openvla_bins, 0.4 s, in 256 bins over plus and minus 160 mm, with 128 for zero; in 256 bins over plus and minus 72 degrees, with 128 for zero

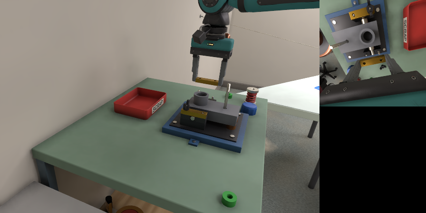R 144 -83 699, -4 90 43, -91 -21 35, 68. Camera 1190, 4 -90 -43

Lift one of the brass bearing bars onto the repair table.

100 130 188 128 128 128 130
